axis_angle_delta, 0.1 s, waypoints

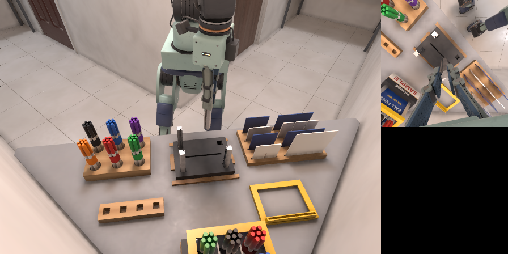R 438 108 251, 0 0 -100, -97 24 0, 15. Base. Camera 887 119 625, -68 -9 -73, -13 99 0

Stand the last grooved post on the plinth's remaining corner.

position: -1.7 2.0 -1.8; rotation: -0.01 -0.01 1.00 13.4; gripper: 0.0
base: 0.0 0.0 0.0
